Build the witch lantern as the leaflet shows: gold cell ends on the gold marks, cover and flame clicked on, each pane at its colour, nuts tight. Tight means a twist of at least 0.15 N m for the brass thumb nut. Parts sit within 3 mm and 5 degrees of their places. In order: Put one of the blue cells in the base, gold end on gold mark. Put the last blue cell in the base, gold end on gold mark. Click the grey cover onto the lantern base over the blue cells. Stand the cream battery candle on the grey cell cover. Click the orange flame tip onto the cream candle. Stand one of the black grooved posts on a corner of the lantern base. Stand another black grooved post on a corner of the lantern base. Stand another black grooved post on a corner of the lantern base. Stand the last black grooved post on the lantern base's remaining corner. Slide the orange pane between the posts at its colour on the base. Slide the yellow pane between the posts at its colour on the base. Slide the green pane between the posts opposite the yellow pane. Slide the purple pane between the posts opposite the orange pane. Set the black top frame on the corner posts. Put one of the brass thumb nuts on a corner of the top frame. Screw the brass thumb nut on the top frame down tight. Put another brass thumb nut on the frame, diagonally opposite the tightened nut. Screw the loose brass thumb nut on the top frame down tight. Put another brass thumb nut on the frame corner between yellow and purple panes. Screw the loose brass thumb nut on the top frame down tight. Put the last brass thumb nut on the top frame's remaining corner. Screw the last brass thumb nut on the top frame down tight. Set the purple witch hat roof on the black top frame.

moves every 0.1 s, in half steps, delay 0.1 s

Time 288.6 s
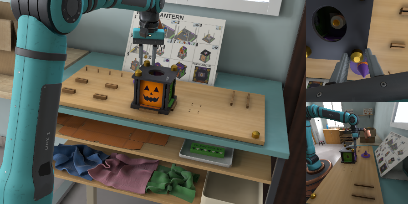C526 R500616562501600500401501489034

R499498499499360501500
R500498497499360501500
R500498497500360500500
R500496497500370500500
R499498499500408500500
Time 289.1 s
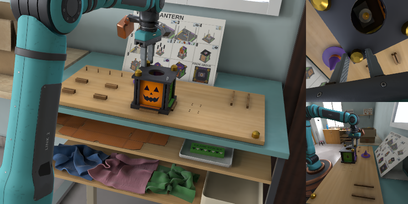C526 R500616562501600500453500412034

R499498499499450501500
hold
hold
hold
R499496499500500500466
hold
